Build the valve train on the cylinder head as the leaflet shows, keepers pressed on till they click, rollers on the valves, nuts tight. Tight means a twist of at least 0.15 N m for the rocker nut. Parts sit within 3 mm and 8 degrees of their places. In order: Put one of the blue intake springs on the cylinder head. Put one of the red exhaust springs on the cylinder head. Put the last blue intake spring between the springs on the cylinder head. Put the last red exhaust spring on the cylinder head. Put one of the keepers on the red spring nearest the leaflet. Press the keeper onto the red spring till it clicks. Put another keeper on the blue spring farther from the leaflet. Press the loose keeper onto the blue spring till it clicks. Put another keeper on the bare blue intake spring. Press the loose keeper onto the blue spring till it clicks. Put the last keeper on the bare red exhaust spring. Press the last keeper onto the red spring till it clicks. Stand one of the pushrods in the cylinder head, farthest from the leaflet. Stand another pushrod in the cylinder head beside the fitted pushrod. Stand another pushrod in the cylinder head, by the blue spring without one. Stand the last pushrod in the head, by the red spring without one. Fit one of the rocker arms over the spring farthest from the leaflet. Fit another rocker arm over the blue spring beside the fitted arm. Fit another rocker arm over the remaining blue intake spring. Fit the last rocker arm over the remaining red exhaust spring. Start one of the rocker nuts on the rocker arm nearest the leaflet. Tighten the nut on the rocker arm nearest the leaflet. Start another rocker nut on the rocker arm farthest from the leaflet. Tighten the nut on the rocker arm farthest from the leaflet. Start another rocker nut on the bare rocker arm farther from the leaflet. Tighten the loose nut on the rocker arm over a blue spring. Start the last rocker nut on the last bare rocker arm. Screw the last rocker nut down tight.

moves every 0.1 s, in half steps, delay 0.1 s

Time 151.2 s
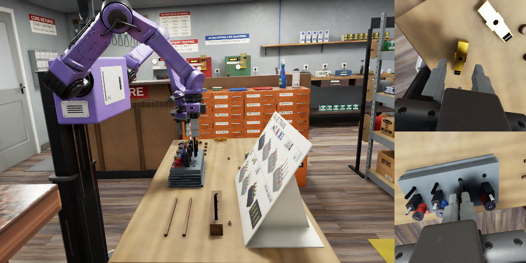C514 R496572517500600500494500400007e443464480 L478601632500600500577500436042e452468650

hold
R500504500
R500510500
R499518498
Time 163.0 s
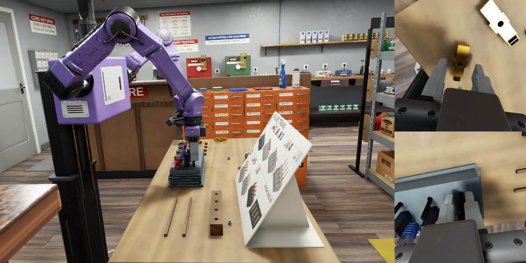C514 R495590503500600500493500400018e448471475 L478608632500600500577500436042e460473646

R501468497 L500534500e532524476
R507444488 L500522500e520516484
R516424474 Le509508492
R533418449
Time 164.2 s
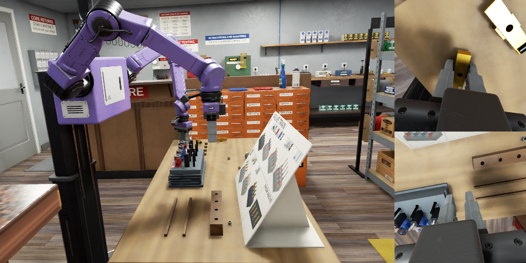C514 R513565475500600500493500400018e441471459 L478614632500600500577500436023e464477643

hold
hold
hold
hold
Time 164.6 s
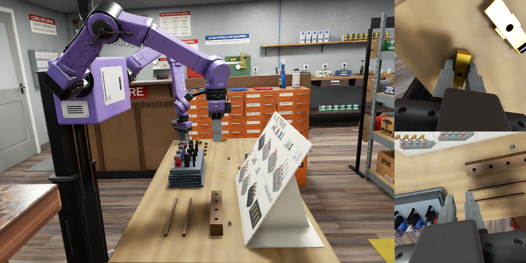C514 R515563472500600500493500400018e441471459 L478614632500600500577500436023e464477643

L502484499
L502464492500502500500
L504436473500510500500
L507416449500518500500
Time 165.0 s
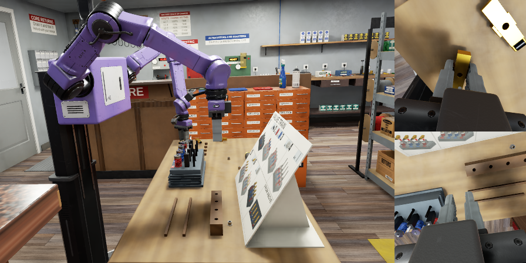C514 R515563472500600500493500400018e441471459 L478609630500600500576500435023e460473645

L509408421500526500500e454444497
L513412402500532500500e465452485
L516422388498536501500e480462475
L518430381498538501500
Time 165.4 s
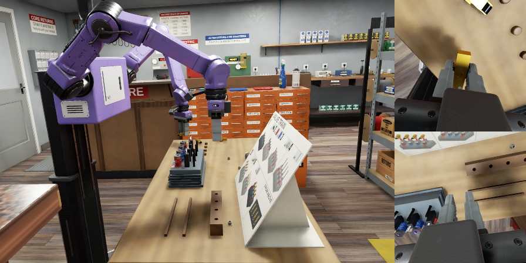C514 R515563472500600500493500400018e441471459 L480594616501600500564500424023e454464643

L519436378498538501500
L519442376500540500500
L520446373500542500500
R500500500 L519452371498542501500e524498447
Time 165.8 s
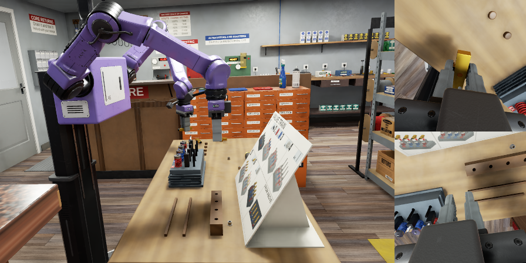C514 R515563472500600500493500400018e441471459 L483584596500600501545500411023e455462637

L519456368498542501500
L520458366498542501500
L520464366498542501500
L520468366497544499500e531516428
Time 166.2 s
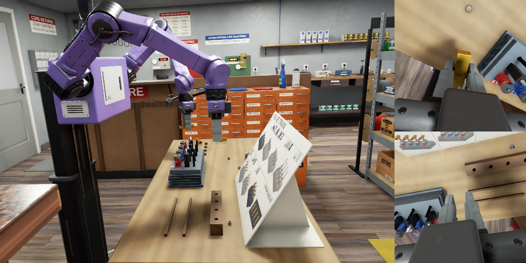C514 R515563472500600500493500400018e441471459 L487577574500600501522501403023e460463626

L519476368497542499500e531520421
L520484373497542499500e530524419
L515496398500532500500
L511508427499524498500
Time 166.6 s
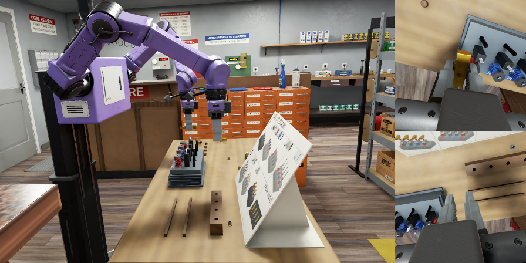C514 R515563472500600500493500400018e441471459 L490574553500600501499501400023e465466613

L507510461
hold
hold
L500500500
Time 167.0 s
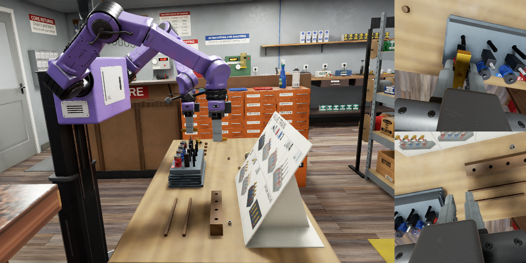C514 R515563472500600500493500400018e441471459 L490575548500600500494500400023e466468609

hold
hold
L500506500
L500512500
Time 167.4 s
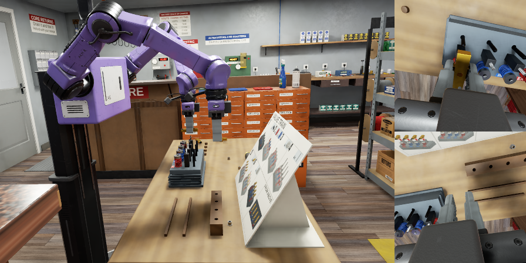C514 R515563472500600500493500400018e441471459 L490575548501600500494500400023e466468609

L500516500
L500518500
L500522500
L500526500
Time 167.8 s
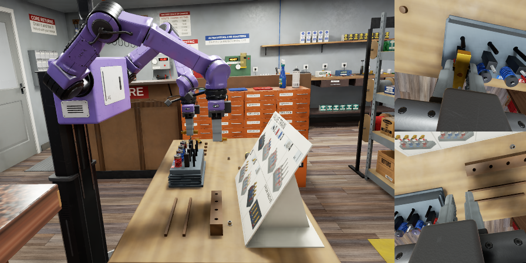C514 R515563472500600500493500400018e441471459 L491578548500600500494500400023e467470608

L500530500
L501530502
L498526501
L498522501
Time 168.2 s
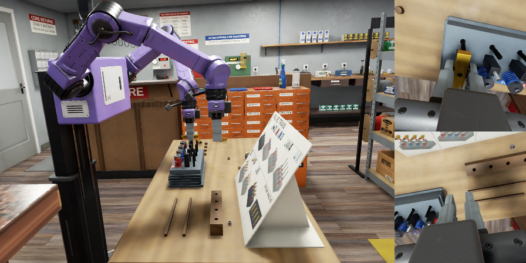C514 R515563472500600500493500400018e441471459 L491583548500600500494500400023e469472607

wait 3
L500500500
hold
hold
L500500500501500502511
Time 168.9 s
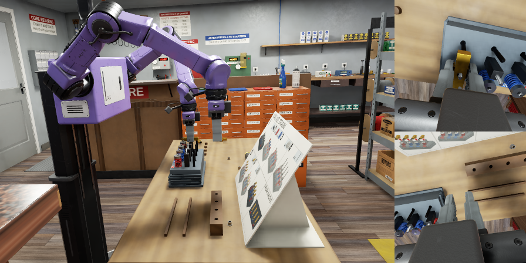C514 R515563472500600500493500400018e441471459 L491585548501600500494500400023e469473606

hold
hold
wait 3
Le503506508
Le514522527
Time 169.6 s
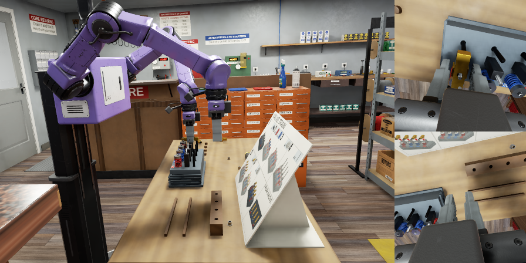C514 R515563472500600500493500400018e441471459 L491585548500600501494501400034e470474606

Le525540544
Le530554555
Le531564556
Le525562551
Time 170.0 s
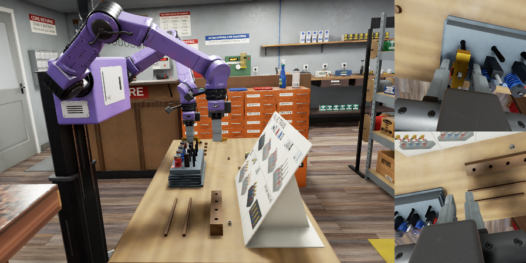C514 R515563472500600500493500400018e441471459 L490585548500600501493501400034e474481614

hold
hold
hold
hold
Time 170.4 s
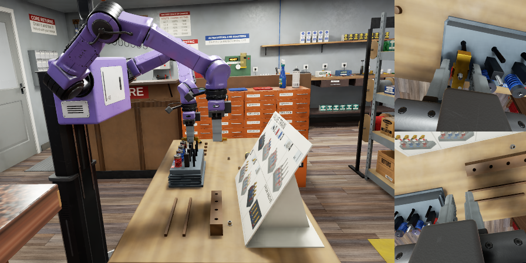C514 R515563472500600500493500400018e441471459 L491585548500600501494501400034e476487618

hold
hold
L500484500497500499500
L501466502497498499500
L506438513497486499500
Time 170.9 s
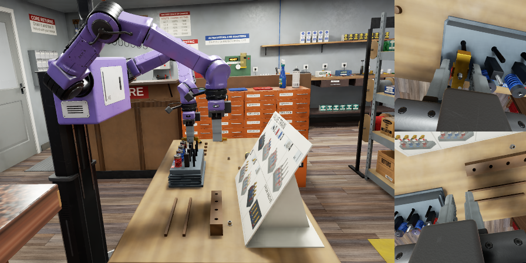C514 R515563472500600500493500400018e441471459 L491584548500600500494500400034e475485619

L513422533500470500500
L525430565500440500500
L538454595501412502508
L546484614501392502500
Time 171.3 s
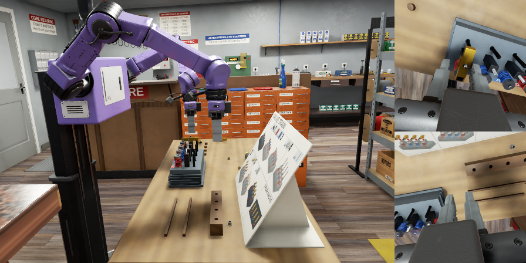C514 R515563472500600500493500400018e441471459 L493572554501600499515499401034e471480629

L552502622501384502500
L550514623500382500500
L552520622502382499500
L550526623502384499500
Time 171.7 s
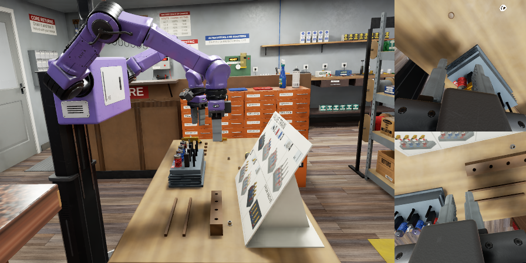C514 R515563472500600500493500400018e441471459 L501572572500600499566499425042e467481640

L550532623503384501500
L552536622500384500500
L552538622500384500500
L551540620500386500500
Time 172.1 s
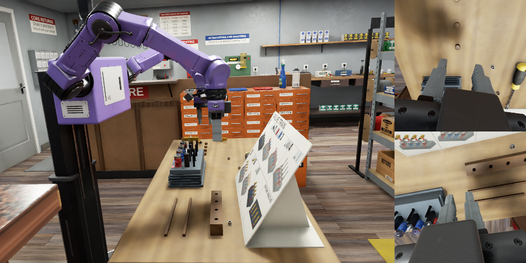C514 R515563472500600500493500400018e441471459 L510578594500600499600500491042e462486654

L549542622503386501500
L548546620503388501500
L548548617502388499500
L548550617502388499500
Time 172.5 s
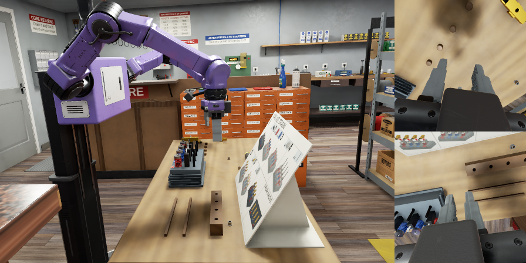C514 R515563472500600500493500400018e441471459 L518585614500600500584500554042e459492660

L547554615502390499500
L547556611502394499500
L543558602502402499500
L534554578502424499500
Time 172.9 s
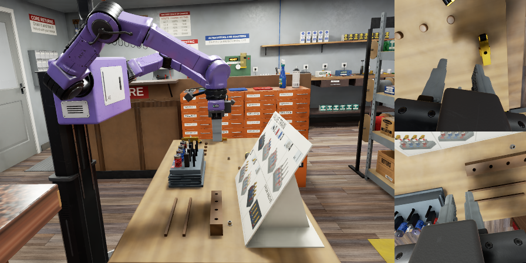C514 R515563472500600500493500400018e441471459 L526594633500600500536500593042e459499662

L522544553502450499500
L511528527501474497500
L505512511
hold
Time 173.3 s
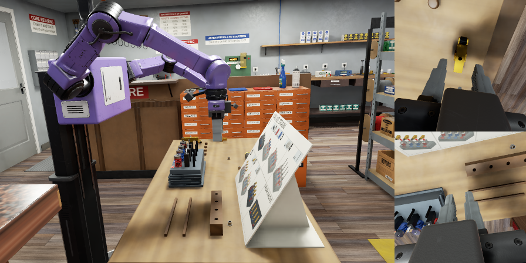C514 R515563472500600500493500400018e441471459 L530600642499600501508499600042e461502661

L500500500500500500500
hold
hold
L502508496
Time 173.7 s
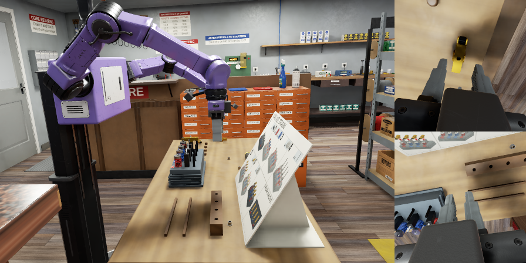C514 R515563472500600500493500400018e441471459 L530601642500600500506500600042e461502661

L501518494500502500500
L501532494
L501542497
L502546499
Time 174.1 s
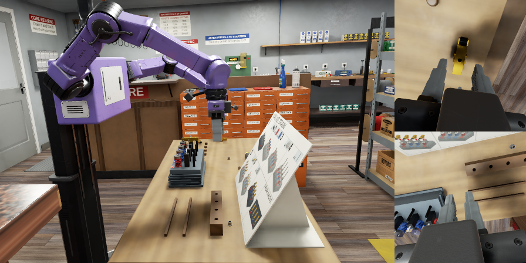C514 R515563472500600500493500400018e441471459 L530604642500600501507500600042e462505660

L500548500
L500542500
L498534501
L499520498
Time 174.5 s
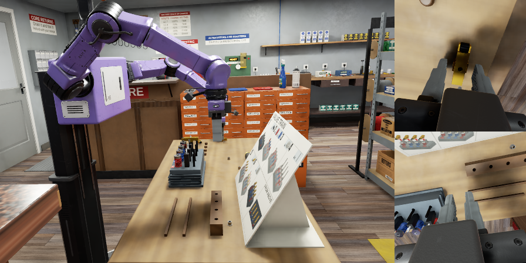C514 R515563472500600500493500400018e441471459 L530612642500600501507500600042e464509658

hold
L500502500
L500500500500500500460
L500500500500500500460
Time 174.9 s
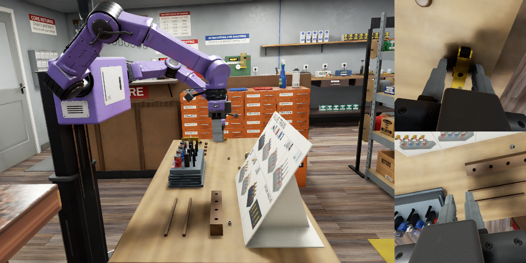C514 R515563472500600500493500400018e441471459 L530614642500600500507500600042e465509658

L500500500500500500463
hold
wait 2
L498484494
L493466483
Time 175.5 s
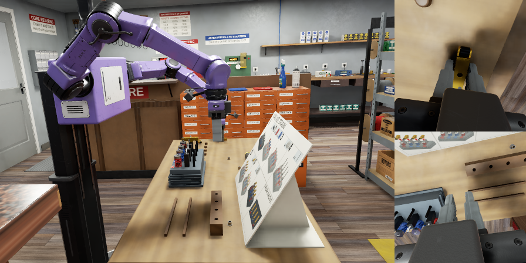C514 R515563472500600500493500400018e441471459 L530614642500600500507500600023e465509658

L483444454
L469432422e489448505
L461428396e493444497
Re499502496 L454428383e499444488
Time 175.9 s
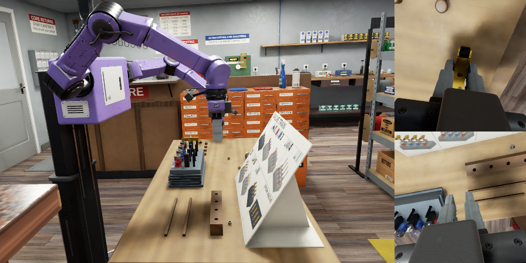C514 R515563472500600500493500400018e441471459 L527605634500600500507500600023e463502659

L454432379
L454436376
L453438375
L452440373
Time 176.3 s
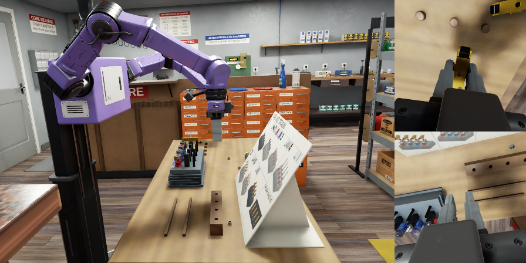C514 R515563472500600500493500400018e441471458 L520594614500600501507499600023e463493656

L451442374
L451444371
L451446371
L451448371
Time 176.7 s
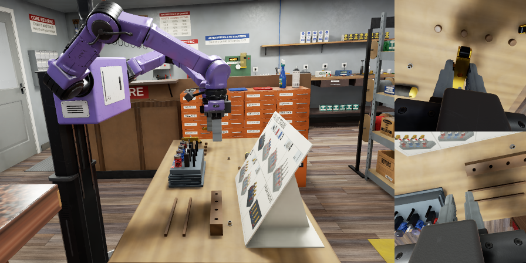C514 R515563472500600500493500400018e441471459 L512584593500600501507499600023e466487648

L451450371
L451454371
L450456370
L449460368
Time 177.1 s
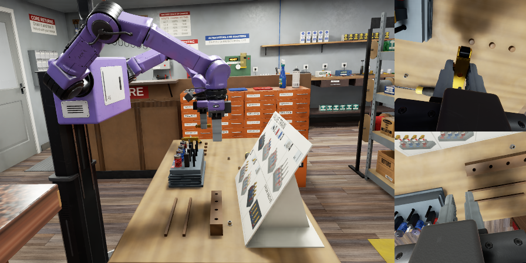C514 R515563472500600500493500400018e441471459 L504576571500600501507499600023e470483636

L449466365
L450474367e516488399
L450488367e513496394
L452504376
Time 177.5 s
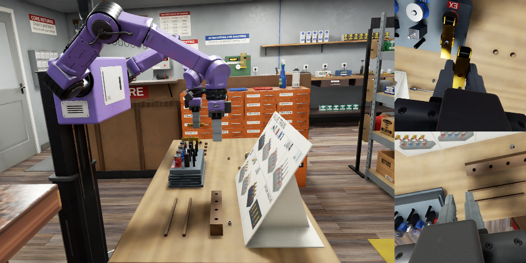C514 R515563472500600500493500400018e441471459 L496571549500600501507499600023e473481619

L462522405
L477534441
L491528472497498499500
hold
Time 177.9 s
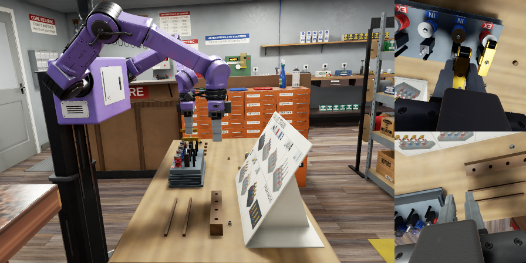C514 R515563471500600500493500400018e441471459 L489574533500600501507499600023e475484607

hold
hold
hold
hold
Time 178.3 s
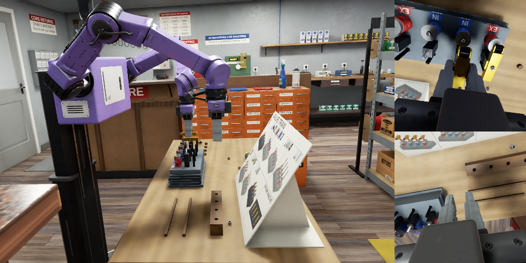C514 R515563472500600500493500400018e441471459 L490575533500600500506500600023e475484607

L500506500
L501512497
L499518498
L499518498
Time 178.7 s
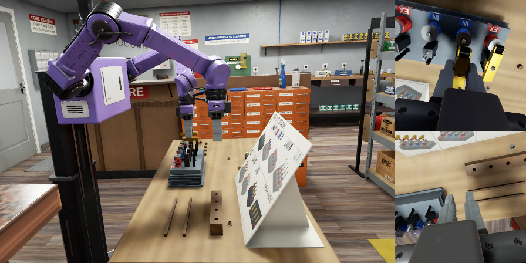C514 R515563472500600500493500400018e441472459 L490577533500600500506500600023e475485607

L500522500
L500524500
L500528500
L500530500
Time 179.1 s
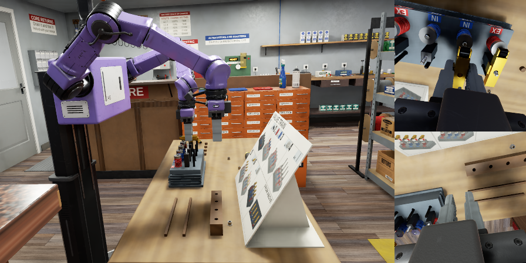C514 R515563472500600500493500400018e441472459 L489580533500600500506500600023e476487606

L500528500
L500522500
hold
L500506500
